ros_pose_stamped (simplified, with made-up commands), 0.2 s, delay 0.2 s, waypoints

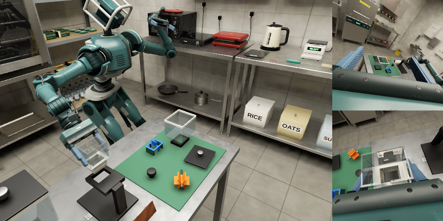R 432 -750 230, 73 -20 -66, -27 -96 0, 76. L 353 120 497, 69 -72 -7, -67 -68 30, 110. Base. Camera 868 -1194 738, -32 80 -51, 93 36 -2
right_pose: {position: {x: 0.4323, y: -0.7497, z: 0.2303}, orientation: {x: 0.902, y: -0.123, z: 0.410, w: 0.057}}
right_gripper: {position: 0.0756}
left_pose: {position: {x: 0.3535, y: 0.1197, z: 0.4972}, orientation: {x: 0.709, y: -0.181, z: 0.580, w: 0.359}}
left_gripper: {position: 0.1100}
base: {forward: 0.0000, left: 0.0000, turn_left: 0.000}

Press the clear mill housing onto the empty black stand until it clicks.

right_pose: {position: {x: 0.4428, y: -0.7534, z: 0.2203}, orientation: {x: 0.902, y: -0.122, z: 0.410, w: 0.058}}
right_gripper: {position: 0.0660}
left_pose: {position: {x: 0.3535, y: 0.1197, z: 0.4971}, orientation: {x: 0.709, y: -0.181, z: 0.580, w: 0.359}}
base: {forward: 0.0002, left: 0.0000, turn_left: -0.001}
